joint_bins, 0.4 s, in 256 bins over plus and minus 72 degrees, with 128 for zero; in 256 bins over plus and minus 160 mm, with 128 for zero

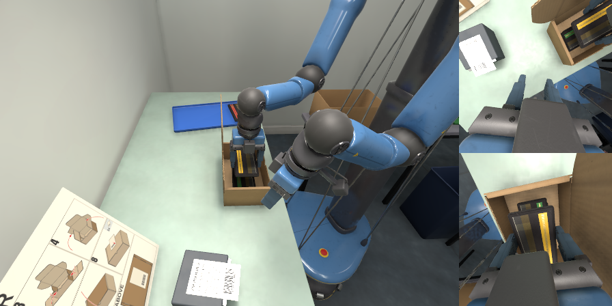R joints -28 23 79 0 -102 -48, 513 19 116, 0 0 -100, 97 -24 0, 77. L joints 10 13 108 16 -111 -57, 526 233 205, 19 -22 -96, -81 -59 -2, 39. Torso joints 757. Base. Camera 732 532 635, -23 -72 -65, -96 28 2

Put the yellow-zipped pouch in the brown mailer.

128 128 122 128 135 128 188 128 128 128 128 128 128 107 128 128 128 128
